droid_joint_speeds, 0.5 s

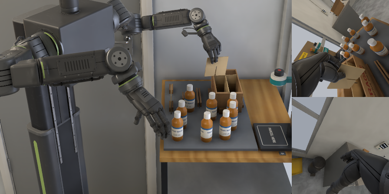R joints 118 58 -110 117 -107 68 -117, 524 -215 378, 0 0 -100, 100 0 0, 81, tips 13 -10 103, 18 89 104, 3 90 105, -11 90 102, -24 88 86. L joints -45 49 59 99 95 -70 -72, 307 569 209, 20 17 -96, -78 62 -6, 0, tips 12 -34 104, 20 -45 105, 5 -45 105, -8 -36 47, -18 -35 43. Torso joints 821. Base. Camera 1107 -1042 1044, -51 70 -49, 82 57 -3

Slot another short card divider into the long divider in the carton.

[0.00, 0.00, 0.00, 0.00, 0.00, 0.00, 0.00, 0.00, 0.000, 0.000, 0.000, 0.000, 0.000, 0.000, 0.000, 0.000, 0.000, 0.000, 0.000, 0.000, 0.000, 0.000, 0.000, 0.04, 0.60, -0.48, -0.76, 0.72, -0.10, -0.87, 1.00, 0.000, 0.000, 0.000, 0.000, 0.000, 0.000, 0.000, 0.000, 0.000, 0.000, 0.000, 0.000, 0.000, 0.000, 0.000, 0.000, 0.000, 0.000, 0.000]
